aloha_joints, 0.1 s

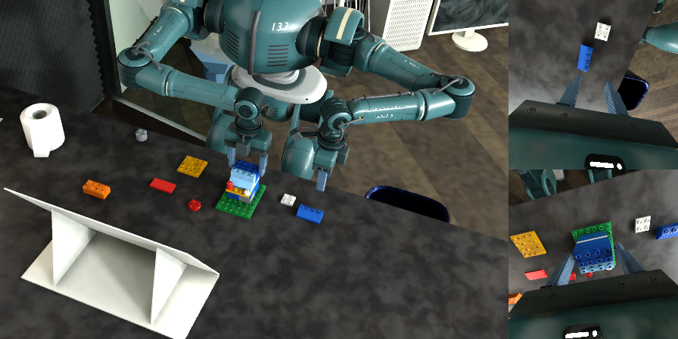R joints 88 3 -93 98 -93 87 -86, 353 75 90, 0 0 -100, -2 100 0, 74. L joints 90 73 -90 129 90 -90 -34, 346 281 122, 1 0 -100, -100 0 -1, 44. Torso joints 283. Base. Camera 1390 462 1169, -67 -24 -70, -37 93 4
[1.574, 1.269, -1.568, 2.251, 1.571, -1.571, -0.586, 0.40, 1.528, 0.052, -1.626, 1.713, -1.625, 1.518, -1.493, 0.68, 0.283, 0.000, 0.000, 0.000]

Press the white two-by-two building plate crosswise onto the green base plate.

[1.561, 1.232, -1.572, 2.259, 1.557, -1.562, -0.542, 0.39, 1.551, 0.061, -1.597, 1.719, -1.590, 1.542, -1.489, 0.68, 0.283, 0.000, 0.000, 0.000]
